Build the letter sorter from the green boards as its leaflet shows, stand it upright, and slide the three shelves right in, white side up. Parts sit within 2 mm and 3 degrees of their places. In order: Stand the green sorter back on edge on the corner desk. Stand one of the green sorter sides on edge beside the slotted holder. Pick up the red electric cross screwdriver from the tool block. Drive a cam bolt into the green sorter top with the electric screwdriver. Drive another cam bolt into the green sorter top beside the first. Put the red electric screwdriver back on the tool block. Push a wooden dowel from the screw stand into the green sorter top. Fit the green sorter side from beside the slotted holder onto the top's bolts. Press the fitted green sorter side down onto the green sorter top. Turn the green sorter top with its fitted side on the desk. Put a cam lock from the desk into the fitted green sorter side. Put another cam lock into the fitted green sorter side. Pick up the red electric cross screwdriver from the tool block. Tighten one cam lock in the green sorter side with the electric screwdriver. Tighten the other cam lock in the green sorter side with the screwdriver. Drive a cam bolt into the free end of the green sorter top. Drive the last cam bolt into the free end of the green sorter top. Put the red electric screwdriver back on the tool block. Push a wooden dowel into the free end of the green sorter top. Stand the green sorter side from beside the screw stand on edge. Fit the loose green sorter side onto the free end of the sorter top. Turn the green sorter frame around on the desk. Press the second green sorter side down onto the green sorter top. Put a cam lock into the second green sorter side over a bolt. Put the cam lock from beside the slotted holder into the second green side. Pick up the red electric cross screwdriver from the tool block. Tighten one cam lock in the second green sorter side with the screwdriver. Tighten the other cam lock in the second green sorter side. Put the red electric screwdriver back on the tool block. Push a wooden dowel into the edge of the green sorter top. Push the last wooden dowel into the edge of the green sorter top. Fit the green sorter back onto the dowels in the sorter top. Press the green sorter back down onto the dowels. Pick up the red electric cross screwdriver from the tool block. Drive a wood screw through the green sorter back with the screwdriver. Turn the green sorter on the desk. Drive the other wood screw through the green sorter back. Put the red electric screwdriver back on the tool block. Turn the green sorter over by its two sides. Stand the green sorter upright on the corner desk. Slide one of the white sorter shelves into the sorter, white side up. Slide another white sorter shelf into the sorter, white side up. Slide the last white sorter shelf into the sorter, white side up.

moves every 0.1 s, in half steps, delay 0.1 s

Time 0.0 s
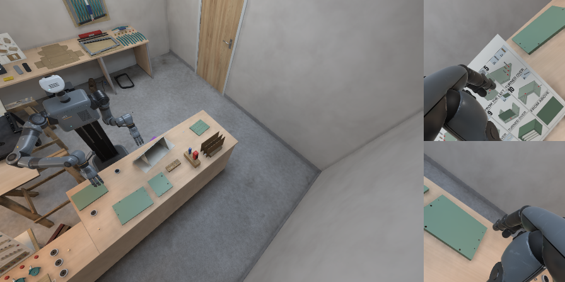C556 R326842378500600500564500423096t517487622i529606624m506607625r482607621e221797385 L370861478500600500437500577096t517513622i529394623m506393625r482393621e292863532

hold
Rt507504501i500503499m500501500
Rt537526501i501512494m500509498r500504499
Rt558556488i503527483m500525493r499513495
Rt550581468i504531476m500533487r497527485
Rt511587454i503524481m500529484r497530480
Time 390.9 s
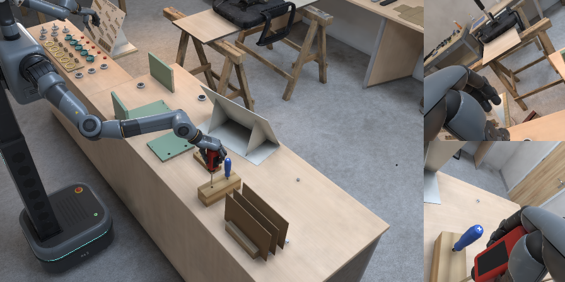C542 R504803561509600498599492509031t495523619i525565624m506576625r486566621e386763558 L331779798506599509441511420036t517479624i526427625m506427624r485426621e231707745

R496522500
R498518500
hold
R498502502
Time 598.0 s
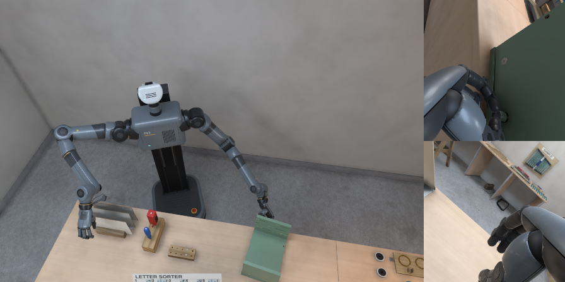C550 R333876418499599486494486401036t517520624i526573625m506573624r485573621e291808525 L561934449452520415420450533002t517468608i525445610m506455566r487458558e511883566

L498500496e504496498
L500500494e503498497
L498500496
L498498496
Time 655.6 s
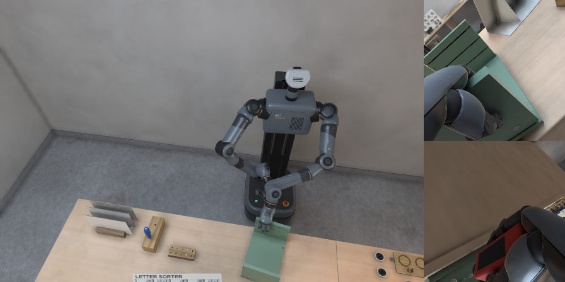C550 R572933483469502405582550474035t507521622i525569625m506575625r486567622e507855532 L559916444500600498534502594009t516458622i525433624m506432624r486432620e648861508

R483506474
R490504481
hold
R498500496
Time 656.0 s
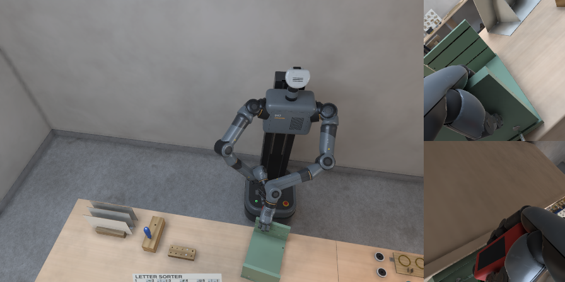C550 R570934480470503405583550476035t507521622i525569625m506575625r486567622e506853532 L559916444500600498534502594009t516458622i525433624m506432624r486432620e648861508

hold
hold
R500502494
R498502493
R498502490500500500500
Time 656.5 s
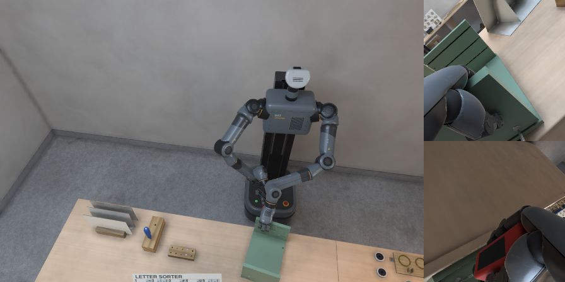C550 R570933480470503405583550475035t507521622i525569625m506575625r486567622e506853532 L559916444500600498534502594009t516458622i525433624m506432624r486432620e648861508

R497502489
R497502489
R495502488
R498502496
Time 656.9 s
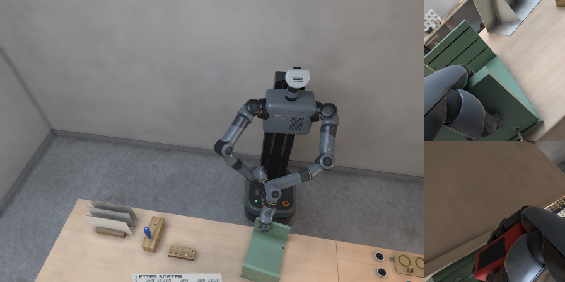C550 R570933479470502405583550475035t507521622i525569625m506575625r486567622e506853532 L559916444500600498534502594009t516458622i525433624m506432624r486432620e648861508

hold
hold
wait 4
R494502492
R494502486
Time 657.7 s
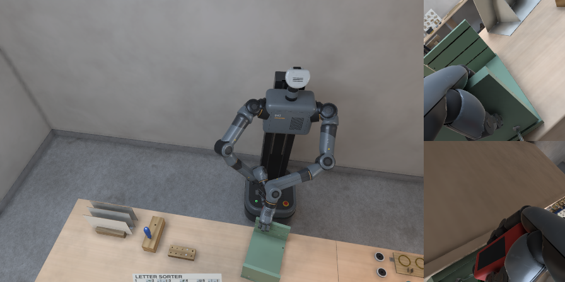C550 R570933479470503405583550476035t507521622i525569625m506575625r486567622e506853532 L559916444500600498534502594009t516458622i525433624m506432624r486432620e648861508

R492502482
R490502475
R489502474
R487500472 L501532501
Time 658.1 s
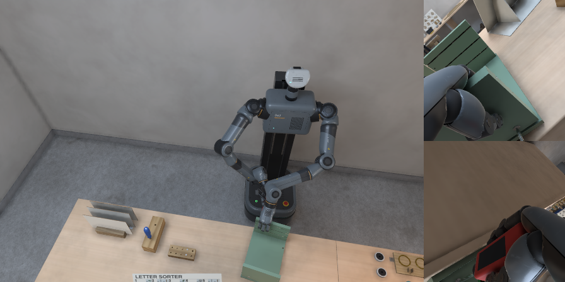C550 R569934478471503404583550476035t507521622i525568625m506575625r486567622e506853532 L559916443500600498534502594009t516457622i525432624m506432624r485431620e648861508

R489500474
R489500474
R488500471t515545482 L503534503
R487498470
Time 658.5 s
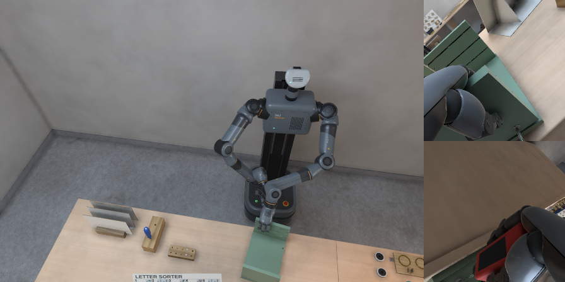C550 R569934477471503404583550476034t505521621i525568625m506575625r486568622e506853532 L559916443500600497534503594009t516457622i525432624m506431624r485431621e648861508

R487498470499502499500 L503534505
R487498470
R485498468
hold
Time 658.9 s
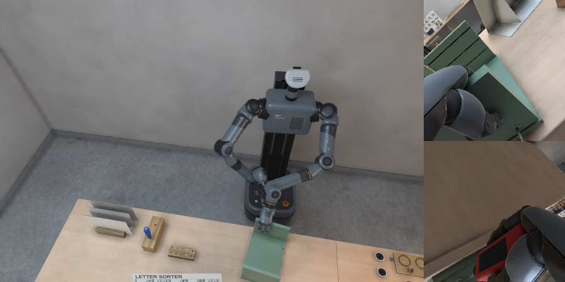C550 R569934477471503404583551476034t504520621i525567624m506575625r486568622e506853532 L559916443499600497534503594009t516456621i526431625m506431624r485431621e648861508

R487498467 L505536507
hold
hold
R485496468
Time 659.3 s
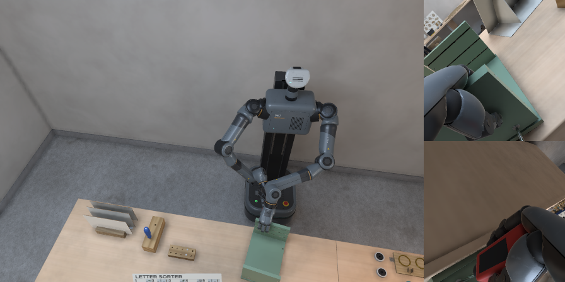C550 R569934476471503404583551476034t503520621i525566624m506575625r486568622e506853532 L559916443499600497534503594009t516456621i526431625m506430624r485430621e648861509

hold
L505538507
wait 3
R487498472
R490498478
R491498484
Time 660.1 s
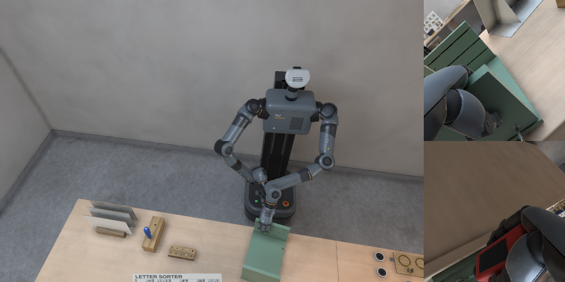C550 R569934476471503404583551476034t503520621i525567624m506575625r486568622e506853532 L559916443499600497534503594009t516456621i526431625m506430624r485430621e648861509

R494500489
R497500497
R502500510 L506536508
R506500527
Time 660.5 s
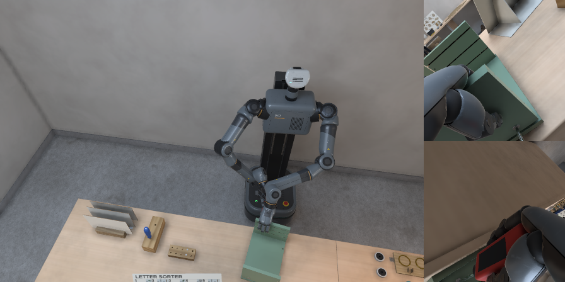C550 R569934477470502405583550475035t507520622i525568625m506575625r486567622e506853533 L559916443499600497534503594009t516456621i526431625m506431624r485430621e648861509

R509500538
R509498535t511546481e500506503 L505534507
R509498526
R505500512
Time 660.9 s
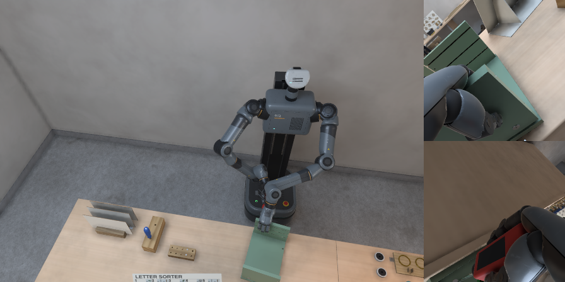C550 R571933485470502405583550475035t507520622i525568625m506575625r486567622e506855534 L559916443499600497534503594009t516456621i526431625m506431624r485430621e648861508

hold
hold
hold
Rt511545482i498473489
Le501494499
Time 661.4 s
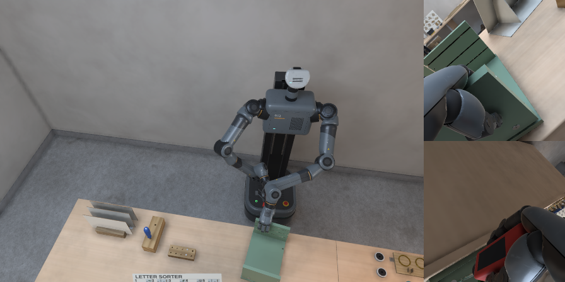C550 R571933486470502405583550475035t506520622i525568625m506575625r486567622e506856534 L559916443499600497534503594009t516456621i526431625m506431624r485430621e648861508

L503532508e503472484
Le506452476
Le498446475
Le490446478
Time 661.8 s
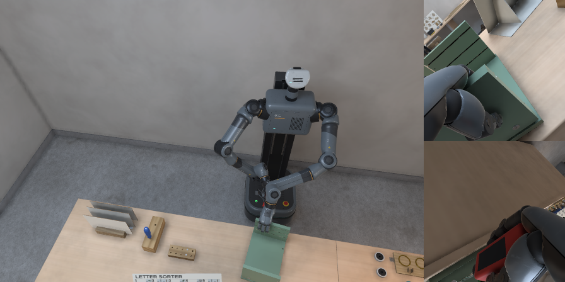C550 R571933486470502405583550475035t506520622i525568625m506575625r486567622e506856534 L559916443499600497534503594009t516456621i526431625m506431624r485430621e649854505

Le485444481
Rt510545482 L502532510e482446487
Le474446490
Lt508463475i498527489m500515495r500506499e470446495
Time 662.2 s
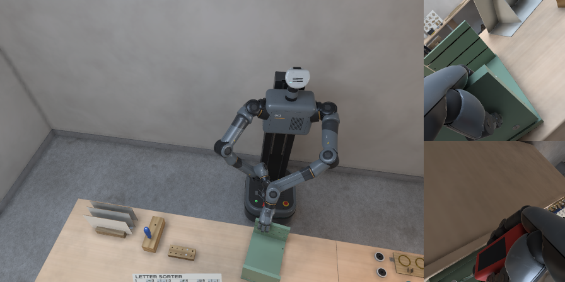C550 R571933486470502405583550475034t505520621i525568625m506575625r486568622e506856534 L559916442500600497533503594009t516456621i526431624m506431624r485430621e647840500

R498492496501502499500 L503528508t503480490i499514496m500507498r500503499e477464499
R500478494501504496500 L503522508t500501500i500500501m500501500r500500501e489484501
R502458491498510493500 L502516507i500499500m500499500r500499500
R504442490497514492500 L503510505t500502500i500499500m500499500r500499500
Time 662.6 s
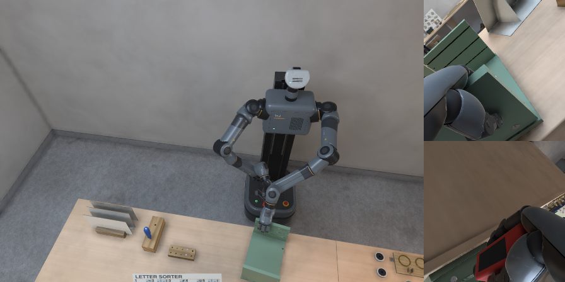C550 R571930485468503405583548473034t504520621i525568624m506575625r486568622e505854534 L559917443500600498533502594012t516457621i526429625m506429624r485429621e643830499

R505426491497518489500 L503504505t500502500i500499500m500499500r500498499
R505412488495520488500e490476496 L502504504t500503500i500498500m500498500r500497500
R505406486495522485500e494478495 L502490504t500515502i501493500m500492500r499492500
R505406483493524483500e496482496 L502470504t501518502i501493499m500491500
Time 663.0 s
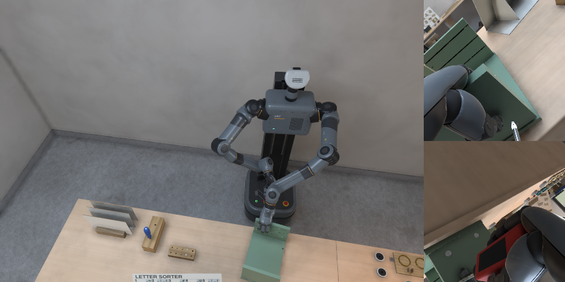C550 R572910483453504412582538458034t504520621i525567624m506575625r486568622e501849534 L559916443501600500533500594022t516463622i526424625m506424624r485424621e643829499

R504406477495526482500e497484495 L500444500t501515501r500497500
R503408473494526479500e501486493 L500424500t500509500i500501500m500500501r500501500
R499410467494526476500e502486491 L514418502t500504500i500503500m500504500r500504500
R498412460494528476500e506486487 L538422502500496500500i500505500m500505500r500504500
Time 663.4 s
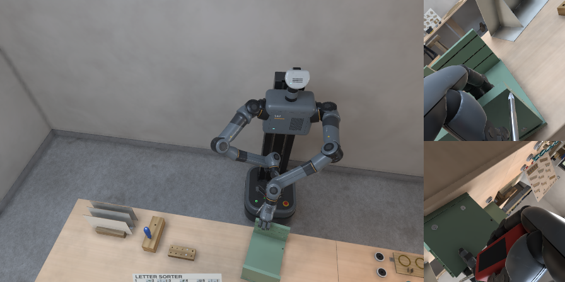C550 R572893478440509421578525443034t504520621i525567624m506575625r486568622e501847533 L559903443500600500533500594041t517478623i526421625m506419625r485422621e646822498

R497420452495530472500e513492485 L571440501500492500500i500505500m500505499r500505500
R499428443497530468500e516496485 L599456503497490500500m500505500
R496434438496530465500e517496483 L615466503497490500500i500503500m500504500
R495436437495532463500e520496480 L616468504499488499500
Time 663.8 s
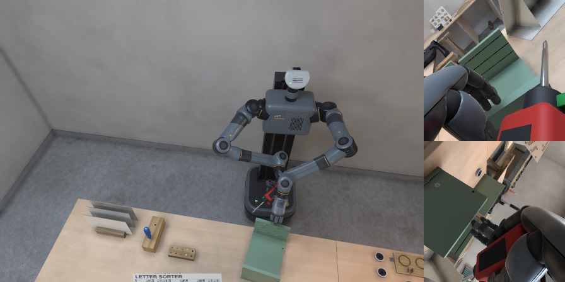C550 R570875465426526438565504424034t504520621i525567624m506575625r486568622e504844529 L580890444500600498527502596036t517479623i526427624m506426625r485427621e667809499

R494442441498530463500e523496480 L616470504499488499500
R492444442499530462500 L615470506497488500500t500501500
R496442451499528459500 L618476506496488499500e592476541
R499440453500526455500t517545482 L622484507494490498500e591480548
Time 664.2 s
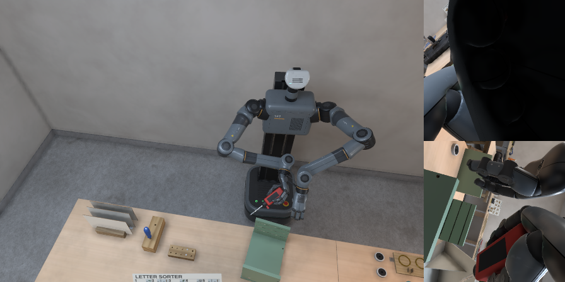C550 R569863454424547454545487412034t504520621i525567624m506575625r486568622e510844525 L605883445500600498516502599036t517480623i526427624m506427625r485427621e687802506

R496452459504528456500 L617472507493492499500e588482557
R501456466504526456500 L619470504494490500500e585486564
R505464464503524457500 L619470504494488500500
R506474460505522459500t511546481 L616468504496488499500
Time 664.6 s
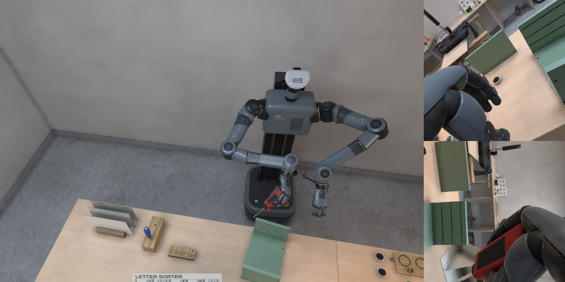C550 R570855446437572471520479404035t509520622i525568625m506574625r486566622e516844522 L631876446500600494508506599036t517480623i526427624m506427625r485427621e706798520

R507488450506522457500 L618468503499488499500
R509502441504522456500 L618468503499488499500
R509514436505520459500 L615470503497488500500
R510522431505518459500 L616470504497488500500
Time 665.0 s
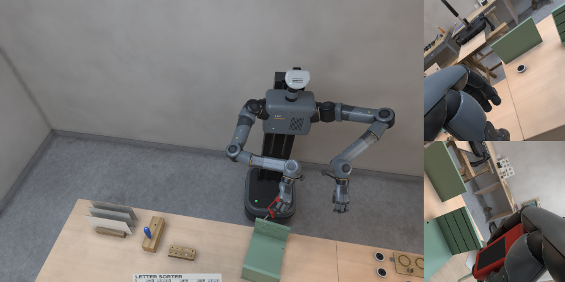C550 R572855433460590484497482402035t507520622i525568625m506575625r486567622e524846518 L657869447500600492499508600036t517480623i526427624m506427625r485427621e719799538

R513530428506516460500 L615468506499488499500
R514540427506514463500t511546481 L615468506499488499500
R513540431505512467500e540492488 L609470503497488500500
R511536440504510471500e538488488 L602472502497488500500
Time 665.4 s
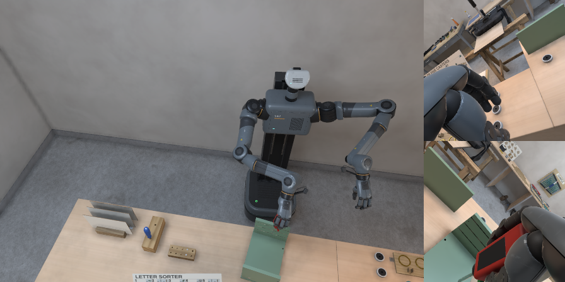C550 R576864418486599494481491402035t506520622i525568625m506575625r486567622e535845515 L682862448501600490490510599036t517480623i526427624m506427625r485427621e725800554

R509526454501508477500e532492491 L580476504499492499500
R505516470499506486500t511545482e522494493 L555484504500494500500
R502508483498502493500 L530490502
hold
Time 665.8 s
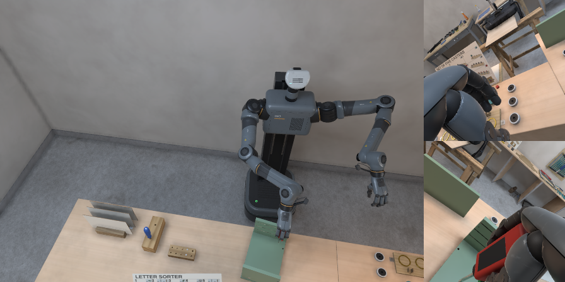C550 R578868411498600496476496403035t505520621i525568624m506575625r486567622e540844514 L695859448501599490486510598036t517480623i526427624m506427625r485427621e727801561

hold
hold
hold
hold
R500494503
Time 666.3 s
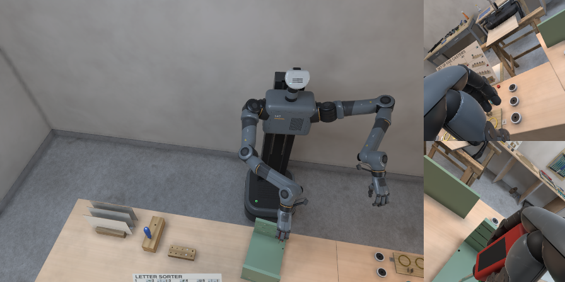C550 R578868410499600495476495403035t505520621i525568624m506575625r486567622e540844513 L695859448501599490486510598036t517480623i526427624m506427625r485427621e727801561

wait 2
R499496501
hold
Rt510545482
B500500495
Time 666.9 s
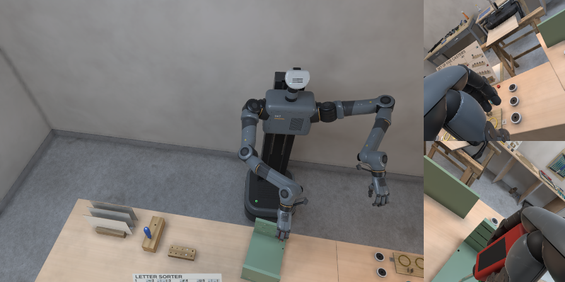C550 R578868410499600495476495403035t505520621i525568624m506575625r486567622e540844513 L695859448501599490486510598036t517480623i526427624m506427625r485427621e727801561

B500500485
B500500472
R496498502500502500500 B500500461
R493498502 L494498500 B500500451
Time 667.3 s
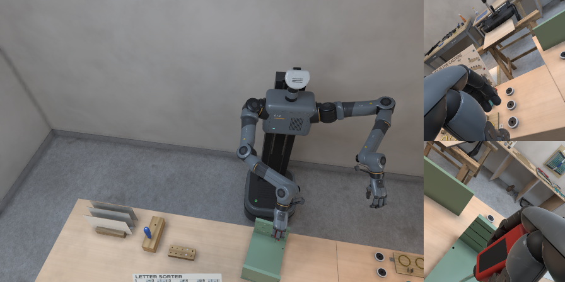C550 R571868412499600495473495404034t503520621i525567624m506575625r486568622e536844516 L690859445500599490489510599036t517480623i526427624m506427625r485427621e725801556

R493498502500500500500 L494498500 B500500443
B500500436
L499498501 B500500430
B500500426
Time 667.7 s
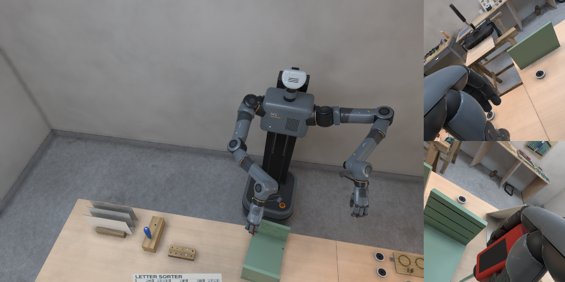C550 R535868422498600496454495411034t503520621i525567624m506575625r486568622e520844534 L657859432499599490509510599036t517480623i526427624m506427625r485427621e713801531

L499498501 B500500423
B500500422
Rt514545483i498475490 B500500422
R500496503 B500500425
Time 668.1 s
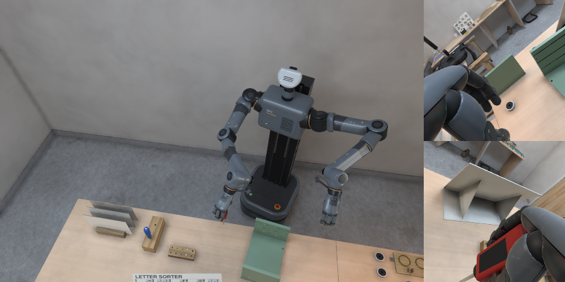C550 R496868444497600497434495425034t503520621i525567624m506575625r486568622e507844556 L617859424496599490532510594036t517480623i526427624m506427625r485427621e694801507

B500500430
B500500436
B500500444
R503496500 B500500452
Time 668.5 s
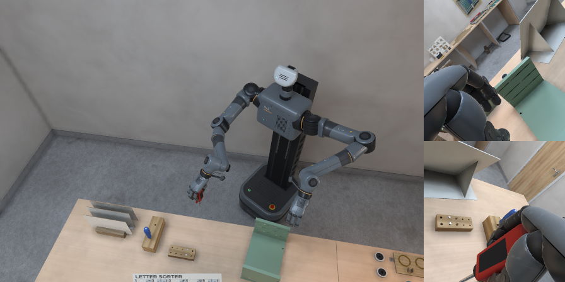C550 R468868467496600497422495438034t503520621i525567624m506575625r486568622e501844572 L584859425495599491549510587036t517480623i526427624m506427625r485427621e678801495

R504496498 L504500501 B500500462
L506500500 B500500473
R504496498 B500500485
R505496497 L507500498 B501500495
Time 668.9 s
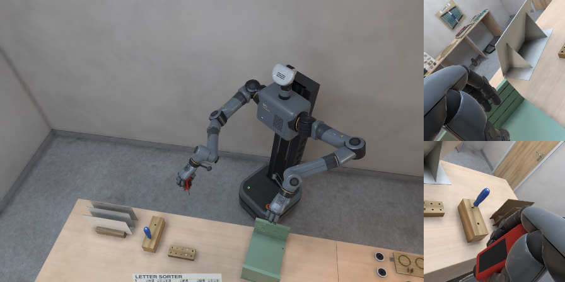C550 R454868485496600498415495448034t503520621i525567624m506575625r486568622e499844585 L563859429494599492559510580036t517480623i526427624m506427625r485427621e665801487

B508500500
B519500501
B532500501
B542500500
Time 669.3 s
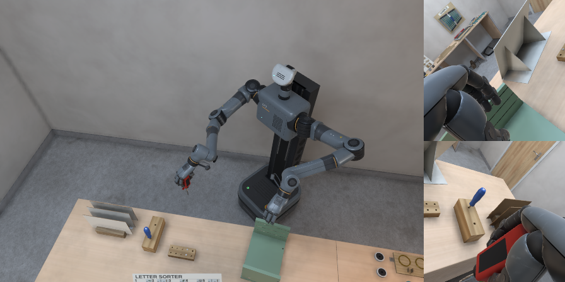C550 R450867483495600497414495449034t503520621i525567624m506575625r486568622e493844581 L559858427493599492560511580036t517480623i526427624m506427625r485427621e659801482

B550500500
B556500500
B559500500
L500498500 B559500500
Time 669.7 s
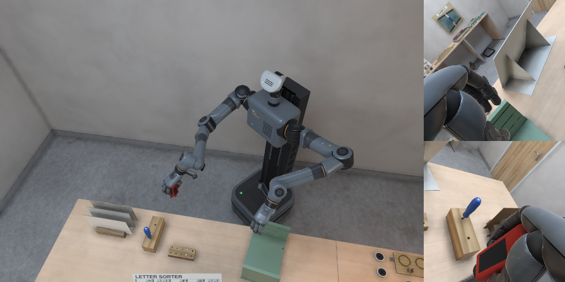C550 R433868470496600498414495449034t503520621i525567624m506575625r486568622e479844570 L543859414493599492560510580036t517480623i526427624m506427625r485427621e645801471

B557500500
B553500501
Rt515545482 B545500500
B535500500
